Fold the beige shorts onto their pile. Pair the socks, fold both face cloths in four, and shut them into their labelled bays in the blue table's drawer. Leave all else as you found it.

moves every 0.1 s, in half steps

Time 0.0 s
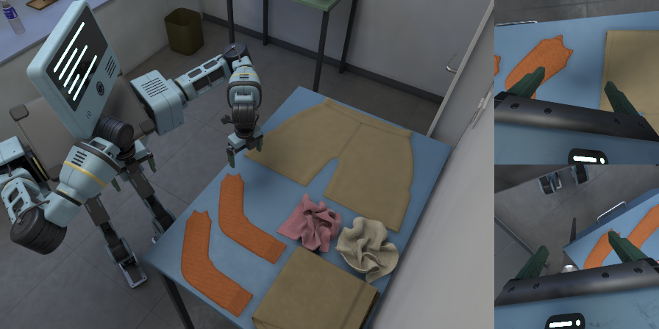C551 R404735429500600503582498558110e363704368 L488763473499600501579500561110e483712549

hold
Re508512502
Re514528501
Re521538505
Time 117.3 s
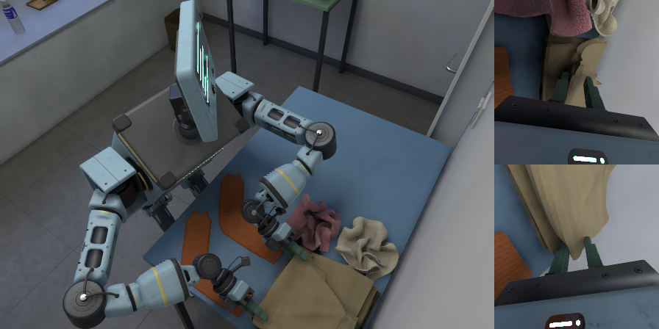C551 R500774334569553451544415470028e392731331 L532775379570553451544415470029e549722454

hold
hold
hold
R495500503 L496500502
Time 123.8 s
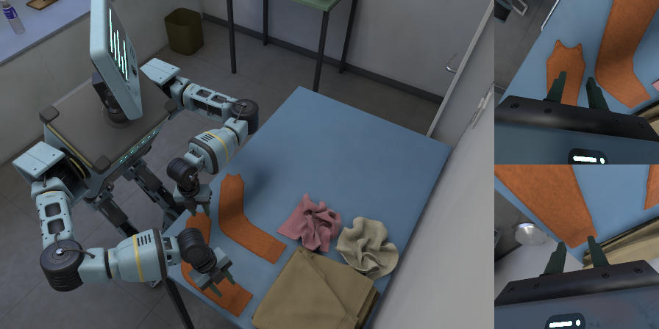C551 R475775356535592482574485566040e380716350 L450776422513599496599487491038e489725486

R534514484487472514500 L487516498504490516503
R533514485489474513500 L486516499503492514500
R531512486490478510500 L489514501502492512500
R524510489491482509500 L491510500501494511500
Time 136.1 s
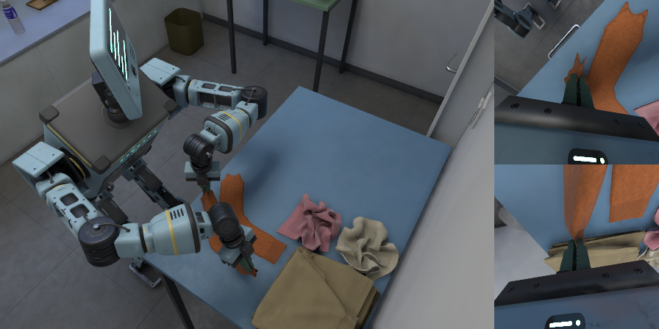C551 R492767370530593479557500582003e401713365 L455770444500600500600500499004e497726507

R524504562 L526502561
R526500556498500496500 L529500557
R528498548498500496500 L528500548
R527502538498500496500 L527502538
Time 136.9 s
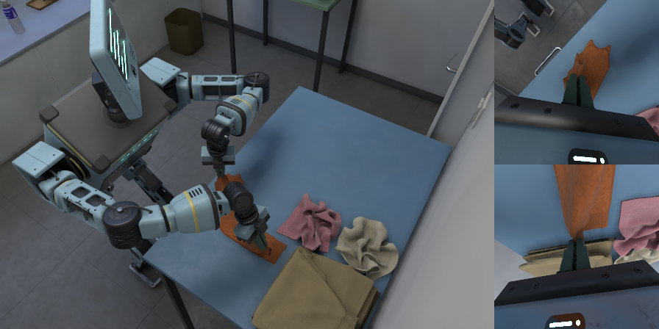C551 R503770388533592477558500582003e412715377 L466772461499600501600501499004e500729529

R523532513 L522532511
R522532511 L521534509
R519530510 L520532512
R517526511 L519526510499500498500
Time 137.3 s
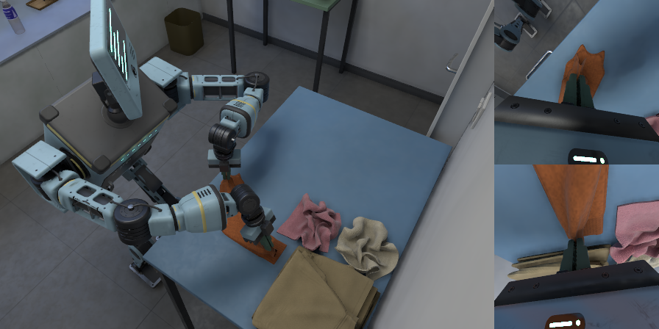C551 R507776390533591476558500582003e416720382 L470779463499600501600501499004e499733534

R516524509 L516524509
R515524508 L516524509
R515520506 L515520508
R513518507 L512518505e499502510
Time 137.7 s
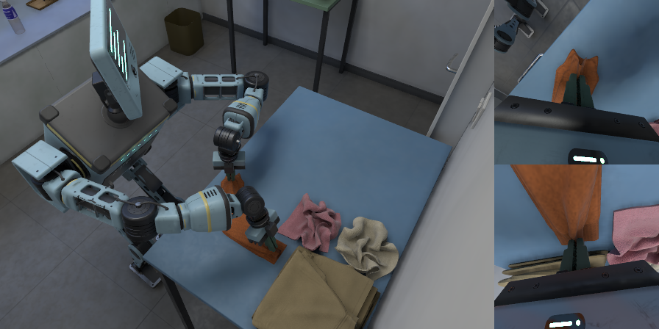C551 R511782392533591476558500582003e418723387 L474784465500600500600500499004e499735538

R509512504 L509514504e499498507
R506510503 L506508503
L503504501
hold
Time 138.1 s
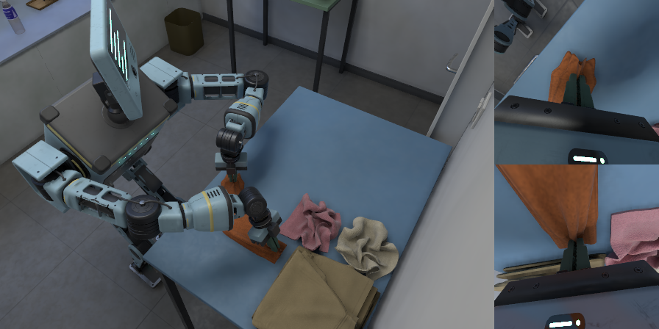C551 R513784393533591476558500582003e420725389 L475786466500600500600500499004e499735539

hold
hold
R500502500 L500502500
R500504500 L500504500
R499504498 L500504500
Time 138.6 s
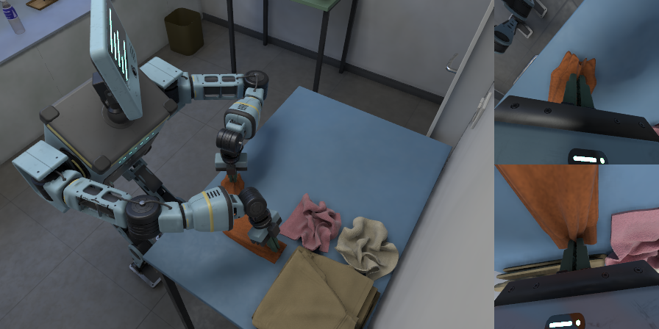C551 R513785393534591476558500582003e420725389 L475787466500600500600500499004e499736539

R499504498 L500504500
R499504498 L500504500
R500506500 L500504500
hold
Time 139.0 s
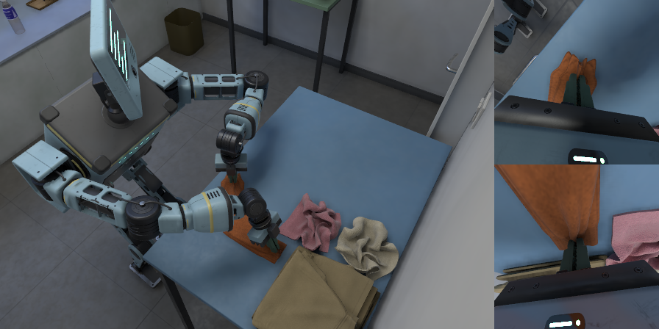C551 R512785392534591476558500582003e419726389 L475788466500600500600500499004e499736539

hold
hold
R500500500500500500517 L500500500500500500516
hold
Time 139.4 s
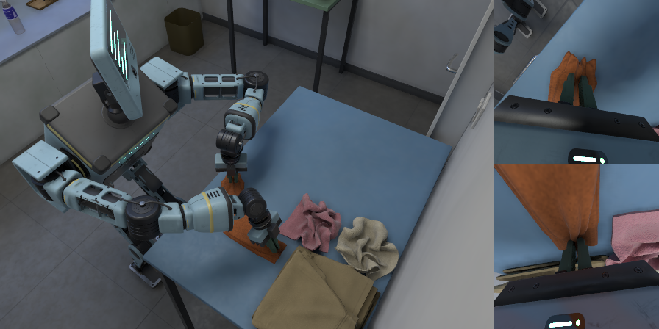C551 R512785393534591476558500582006e420726389 L475788466500600500600500499010e499736539

hold
hold
R500500500500500500522 L500500500500500500523
hold
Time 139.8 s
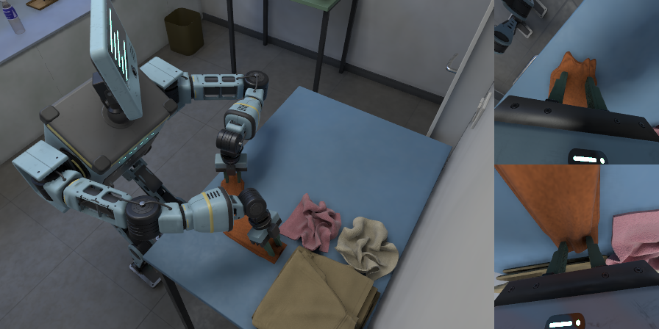C551 R512786392534591476558500582041e419726389 L475788466500600500600500499040e499736539

hold
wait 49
R500492500 L500492500
R500480500 L500482500
R498470501 L500472500
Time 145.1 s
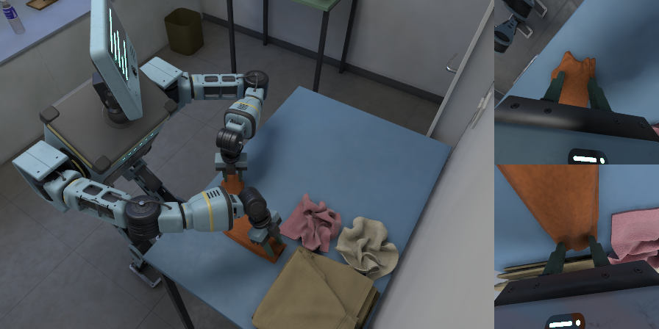C551 R512784392533591476558500582042e419725389 L475786465500600500600500499043e499735539

R496464502 L498466501
R495460503 L499462503
R493460504 L499460503500498500500
R488464502501500502500 L497462504500490500500
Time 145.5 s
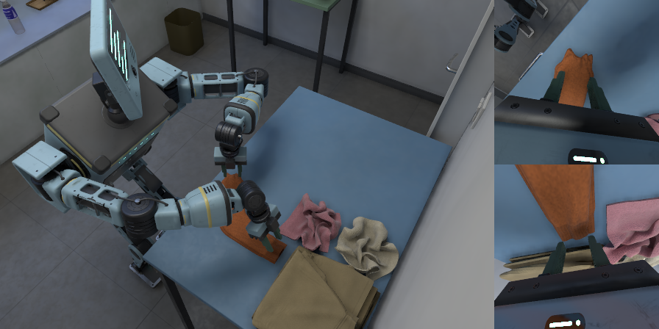C551 R511775393534591476558500582042e418720387 L475778466500600500600500499043e499732539

R479466500502500504500 L496464505500482500500
R465468494502500504500e477466467 L493466508501478502500
R453468489502498504500 L491466512500478500500
R439472483502500504500 L489466513500478500500
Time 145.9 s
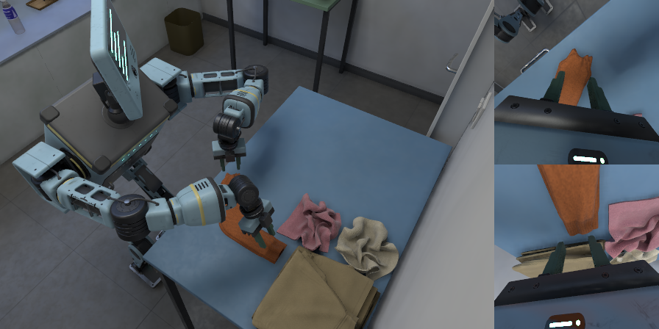C551 R504768392532592478557500582042e414714381 L474770468500600500599500514043e499728539

R428472480503500505500 L488468516500476500500
R419474476 L485470519500476500500
R411476473504500503500 L484472520500478500500e497478515
R408482473505500504500 L484474520501480502500
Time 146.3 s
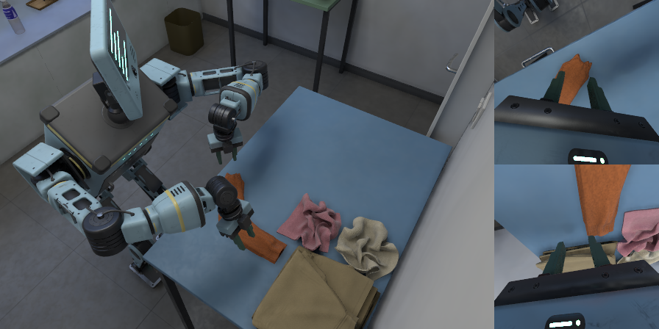C551 R487762388530593479557500582042e401708367 L471764471500600500595500531043e499724542

R412486472 L485480519501482502500
R427492478 L488486516500486500500
R444492485502500504500 L491488512500490500500
R468496492 L495494507500494500500
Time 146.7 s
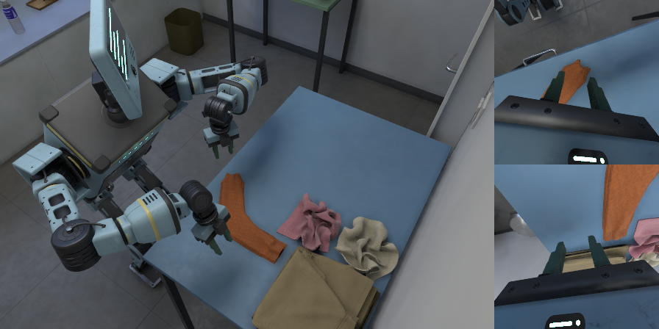C551 R471760383529594481557500582042e388705357 L468760475500600500591500541043e498722544

L499498503
hold
hold
hold
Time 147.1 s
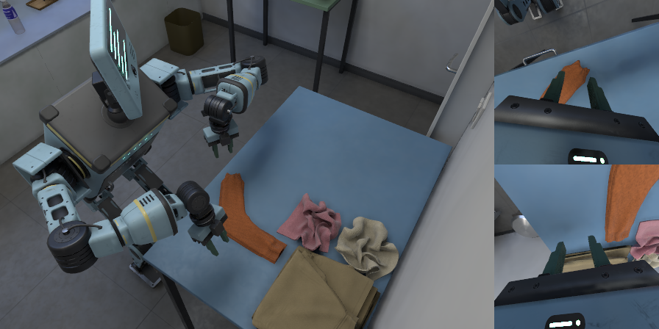C551 R470760383528594481557500582042e387705357 L468760475500600500591500542043e498722544

R499500498 B500502498
B498504494
B496507490
L499500503 B494510486
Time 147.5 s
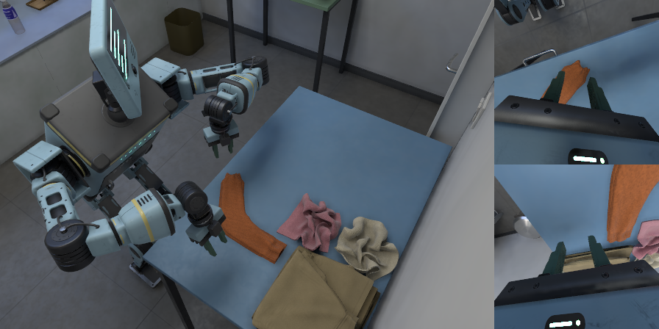C551 R468760382527594480558500581042e385705358 L468760475500600500592500540043e499722544

B493513482
R501500502 B492516478
B490519474
B489521471
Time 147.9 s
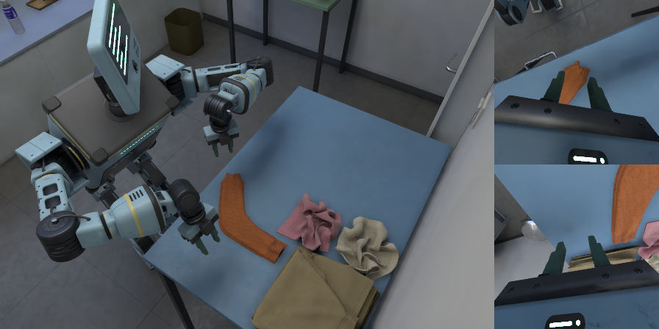C551 R462760383526594479564500577042e378705364 L468760476500600500594500534043e503722543

B487523467
B486526464
B485528460
B484531458
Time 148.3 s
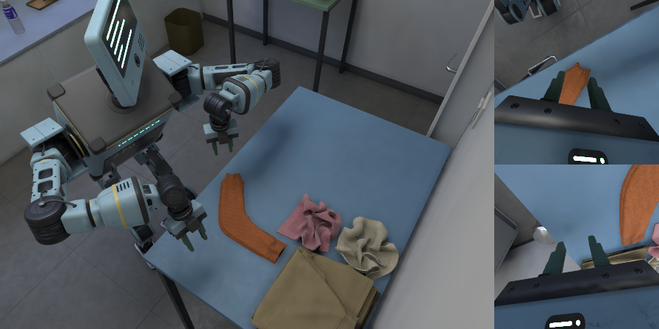C551 R451760386524594476572500569042e367705376 L468760478500600500597500523043e510722540

B483533455
B483534453
B482535450
B481537448
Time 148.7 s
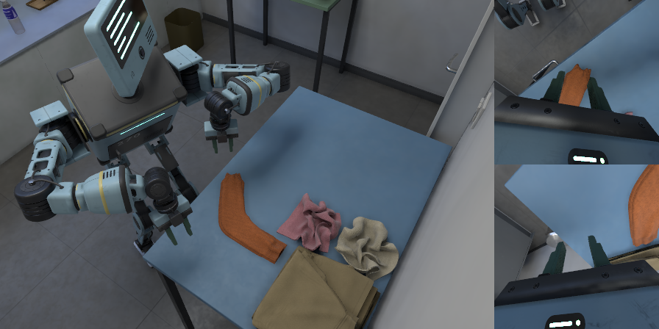C551 R439760391520594473581500558042e354705393 L468760479500600500600500509043e519722535

B481539447
B480540446
B480540445
B480541443
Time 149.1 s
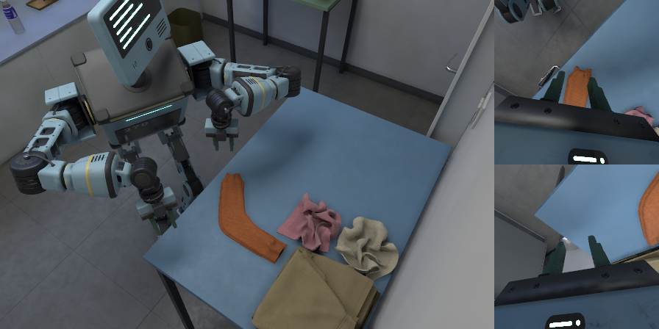C551 R427760398516594470589500546042e342705414 L469760481500600500600500494043e528722528

B479541443
B479541443
B479541443
B480541444
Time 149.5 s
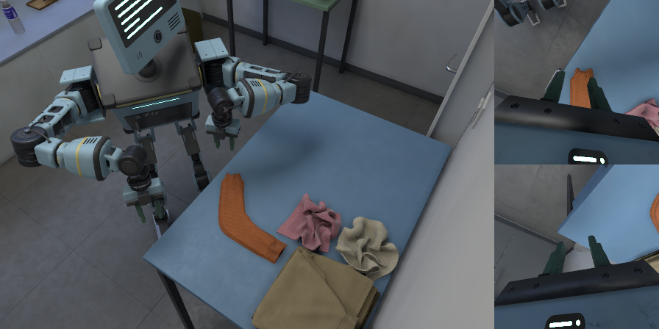C551 R413760410510594468596500528042e333705439 L470760483500600500597500475043e536722519

B480540445
B480540446
B480539446
B481537448
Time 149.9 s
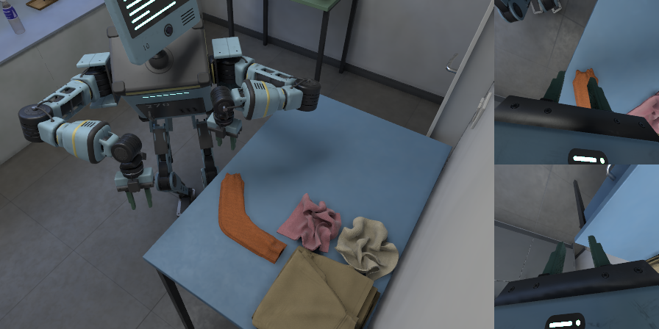C551 R403760421504594466599500512042e329705463 L471760485500600500592500460043e542722509

B482535450
B483534453
B483533455
B484531458
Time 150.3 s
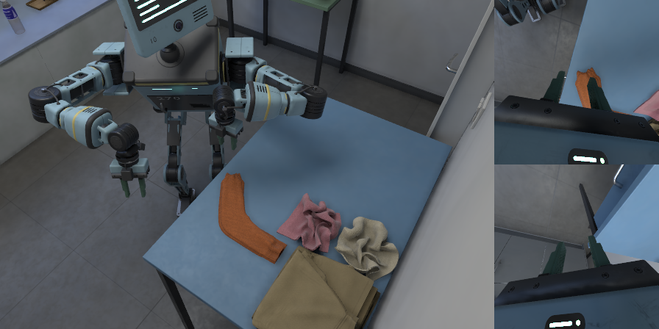C551 R396760433499594466600500498042e328705485 L473760485500600500585500447043e546722500

B485528461
B487526464
B488523467
B489521470
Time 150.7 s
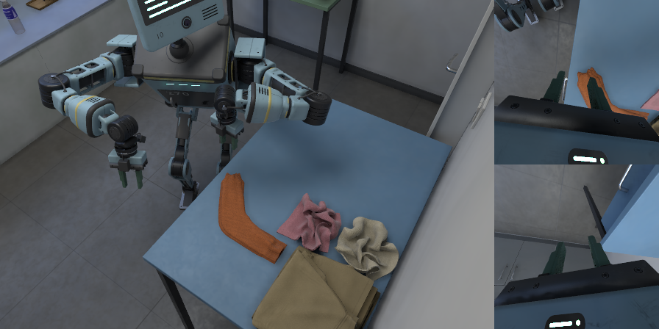C551 R392760441496594466599500487042e330705502 L474760486500600500579500439043e548722492

B490518474
B491516478
B493513482
B495510486
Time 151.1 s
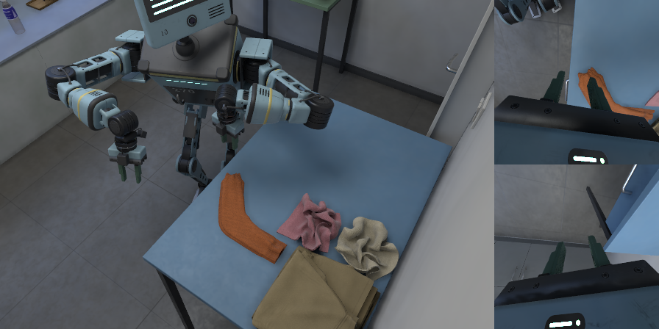C551 R390760447494594467598500481042e333705512 L474760486500600500575500434043e549722487

B496507490
B497504494
hold
hold
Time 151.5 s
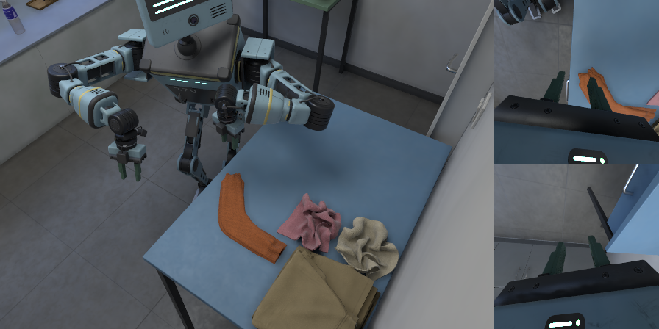C551 R389760449493594467598500480042e333705515 L474760487500600500574500433043e549722486

hold
R503506501499500494500
R505512504500502487500
R508518507498504480500
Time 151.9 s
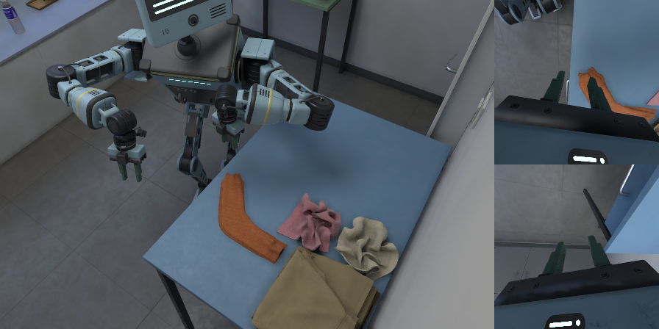C551 R390761449499594467598494479042e332707516 L474760487500600500574500433043e549722486

R510524506498504476503
R515530508498502471500
R519532510498504467500
R522534511498504467500
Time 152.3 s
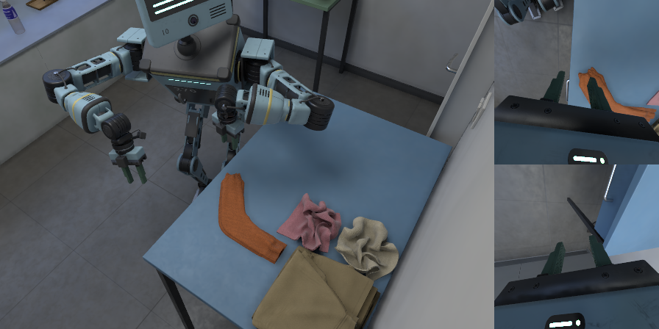C551 R393768451518592465593472476045e325714519 L474760487500600500574500433043e549722486

R524536510498504467500
R528538510498504467500
R529538512496504468503
R531538511496504468500
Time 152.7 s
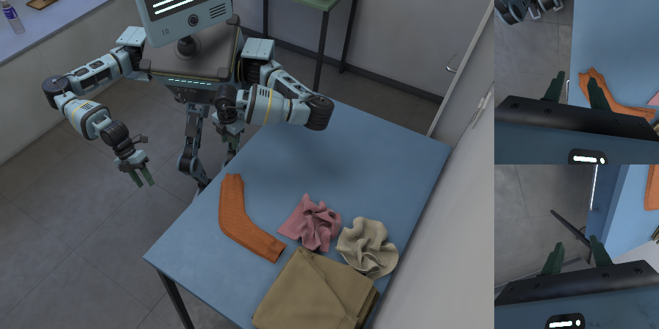C551 R398775452536585462585453475047e320724522 L474760487500600500574500433043e549722486

R533540511497504465500e481544519
R533540511497504465500
R533540511498504467500
R535542510497504470500
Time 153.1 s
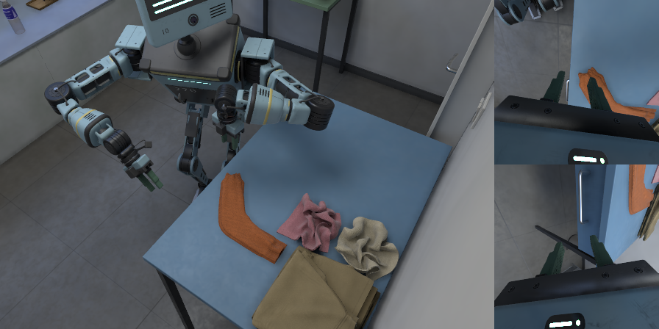C551 R405784455554573459570433474048e317734526 L474760487500600500574500433043e549722486

R540542510495504471500
R543542508495504471500
R549544506494506472500
R556546504493506474500
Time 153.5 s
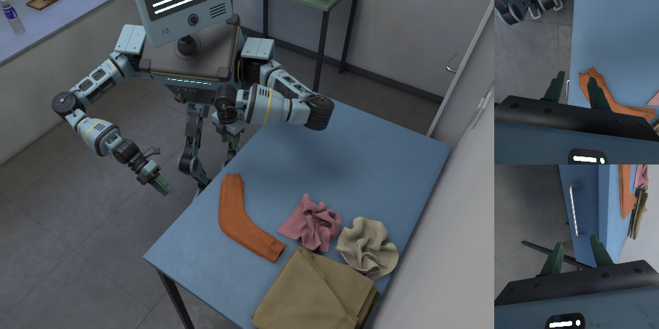C551 R416794456568557454551418475048e318747528 L474760487500600500574500433043e549722486

R560548502494506476500
R561544499494506476500
R556540499493504479500
R545532499493504483500
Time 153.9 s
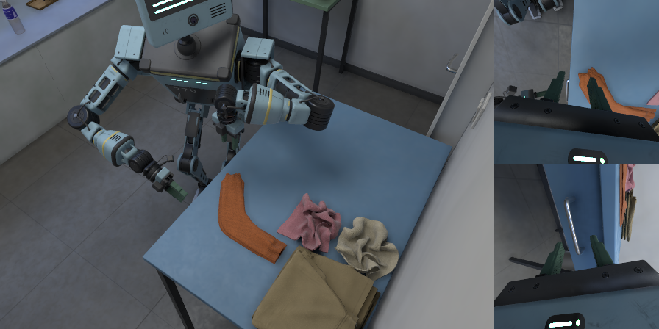C551 R429804456575543449536410477048e326764529 L474760487500600500574500433043e549722486

R533524498496504488500
R518514499499502494500
hold
hold
R498502501
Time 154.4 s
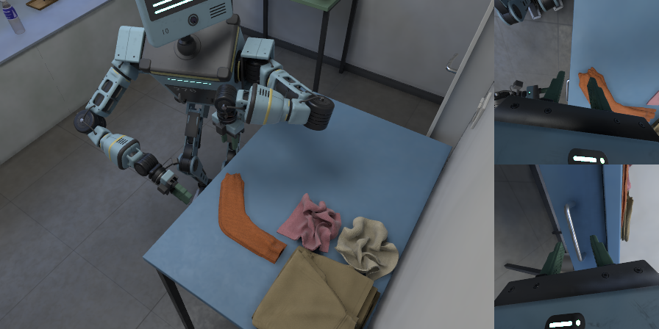C551 R432806456576539447532408478048e330771530 L474760487500600500574500433043e549721486

hold
hold
hold
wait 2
R503504496e503512496
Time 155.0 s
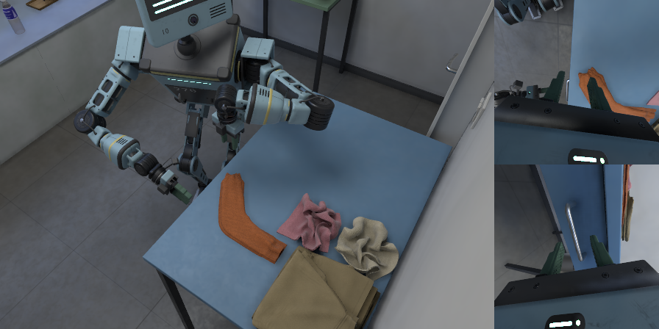C551 R432806456576539448532408478048e330771530 L474760487500600500574500433043e549722486

R507508492500500500496e507512492
R513510486
R515510481500500500494
R517516482500500500500
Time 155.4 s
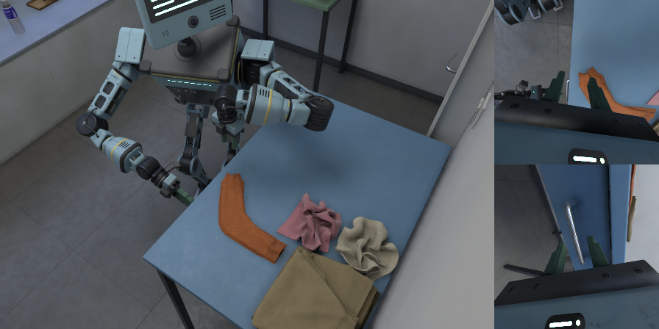C551 R434809453576539448532408478039e332773528 L474760487500600500574500433043e549722486

R517516477
R520516478
R520516478500500500497
R522514481
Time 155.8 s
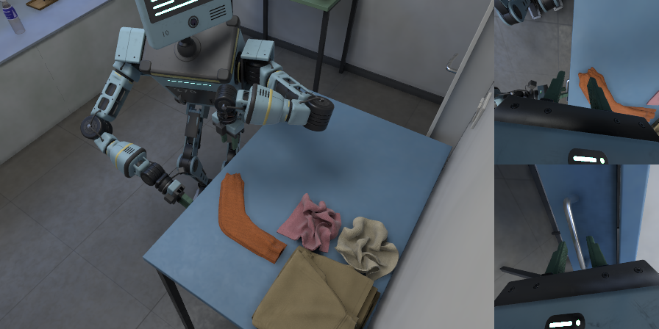C551 R439812448576539448532408478036e338773524 L474760487500600500574500433043e549722486

R521510484
R517510489
R514508492
hold
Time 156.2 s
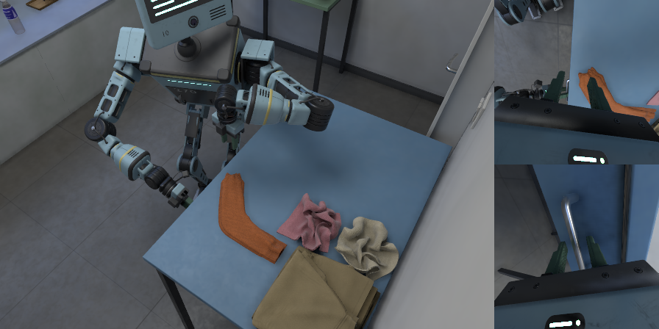C551 R442814446576539448532408478036e342773521 L474760487500600500574500433043e549722486

hold
R500500500
hold
R500500500500500500464
hold
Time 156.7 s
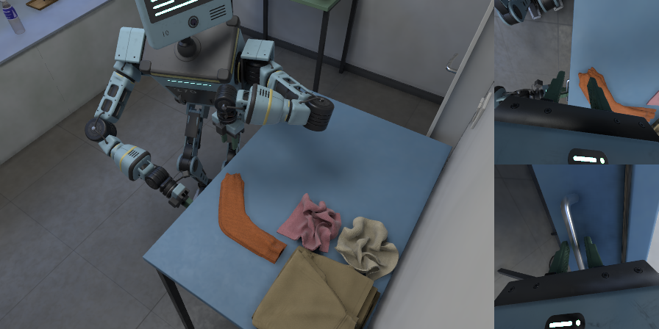C551 R442814446576539448532408478021e342774521 L474760487500600500574500433043e549722486

hold
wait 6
R498500501
R495500503
R493500504
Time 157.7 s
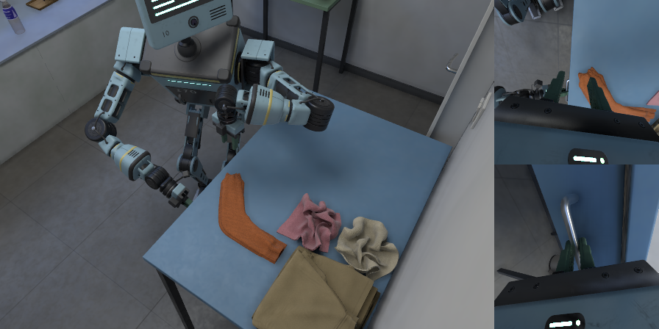C551 R442814446576539448532408478012e342774521 L474760486500600500574500433043e549722486

R489500508
R483500511
R482500512
R482500512
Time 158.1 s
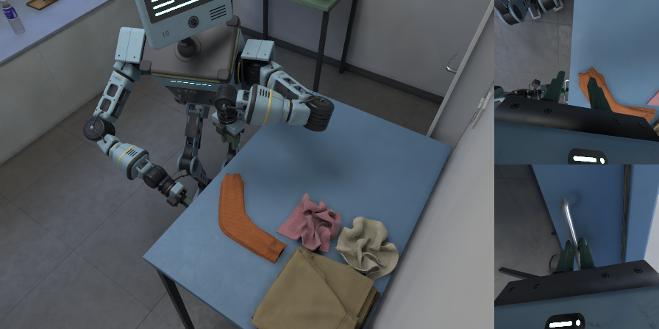C551 R440814447576539448532408478012e340774522 L474760486500600500574500433043e549722486

R480500513
R478500514
R476500515
R477500517
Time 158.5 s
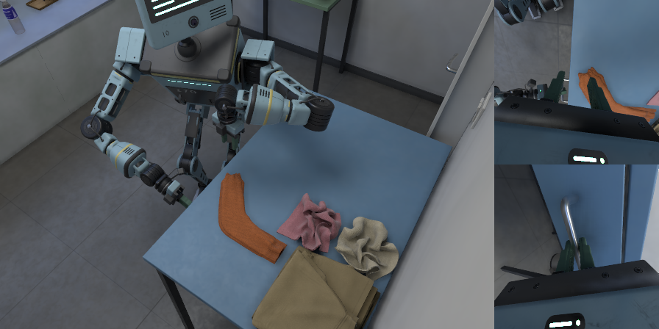C551 R437814450576539448532408478012e337774524 L474760486500600500574500433043e549722486

R476500518
R476500518
R474500519
R470500521
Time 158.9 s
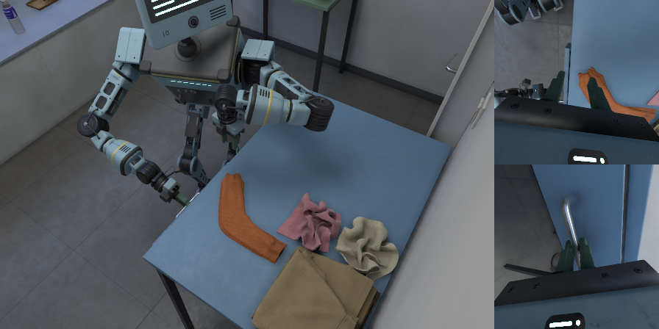C551 R432814453576539448532408478012e333773527 L474760486500600500574500433043e549722486

R468500522
R467500523
R467500523
R465500524
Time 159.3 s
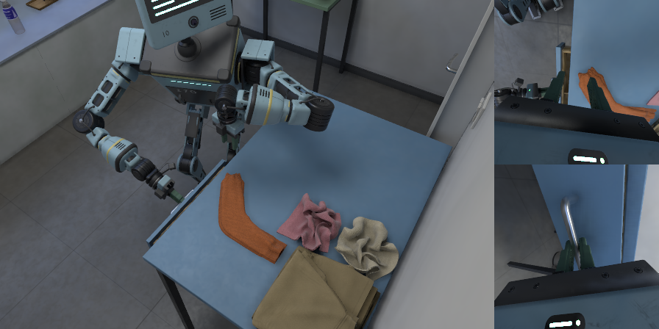C551 R427814457576539448532408478012e328772531 L474760486500600500574500433043e549722486

R463500524
R461500528
R459500529
R459500529
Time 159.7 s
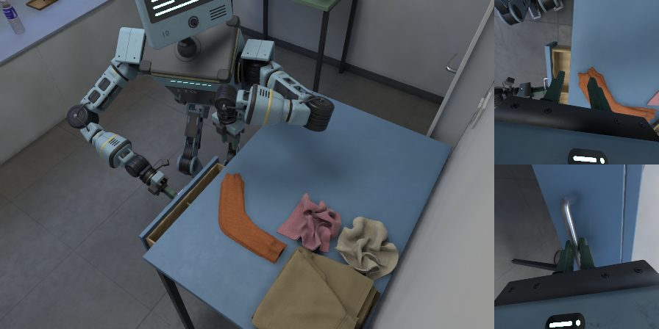C551 R419814462576539448532408478012e321769536 L474760486500600500574500433043e549722486

R459500529
R457500530
R454500532
R452500533
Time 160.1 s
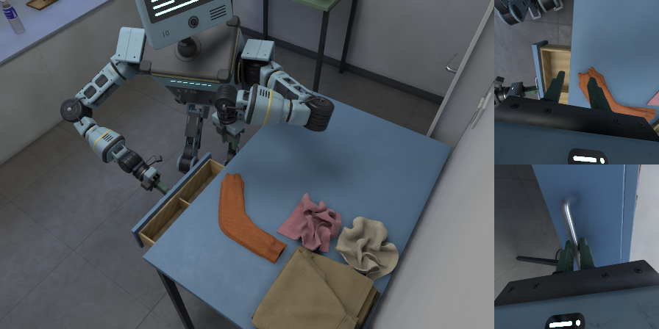C551 R411814467576539448532408478012e315765541 L474760486500600500574500433043e549722486

R454502532
R457502530502502499500
R461502525
R467502523
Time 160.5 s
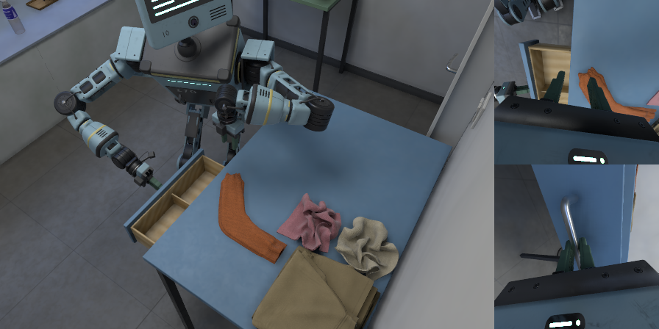C551 R404814473576538448532408479012e310759545 L474760486500600500574500433043e549722486

R475502516
hold
hold
hold
R491502505
